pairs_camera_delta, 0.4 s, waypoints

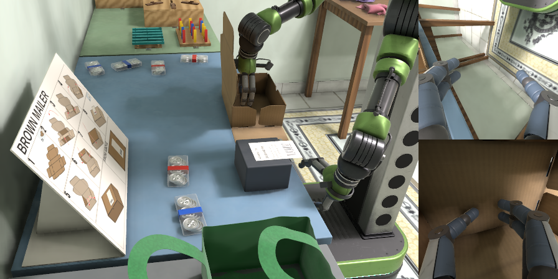R 115 -128 1299, -3 96 26, 15 26 -95, 30, tips 0 -24 145, 12 23 147, -12 23 147. L 277 124 1101, -36 14 92, 14 99 -9, 92, tips 0 56 145, 12 -54 147, -12 -54 147. Base. Camera 1416, 2 -84 -54

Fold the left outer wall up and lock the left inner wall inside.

R: position x=+2 y=+7 z=+3 rotation rx=-0.8 ry=+0.1 rz=-0.3 grip=+5 thumb thumb_x=+0 thumb_y=-5 thumb_z=+2 index index_x=+0 index_y=+0 index_z=+0 middle middle_x=+0 middle_y=+0 middle_z=+0 | L: position x=-29 y=-3 z=-1 rotation rx=+1.8 ry=+3.5 rz=-4.4 grip=-10 thumb thumb_x=+0 thumb_y=-6 thumb_z=+0 index index_x=+0 index_y=+4 index_z=+0 middle middle_x=+0 middle_y=+4 middle_z=+0 | base forward=+0 left=+0 turn_left=+0.0
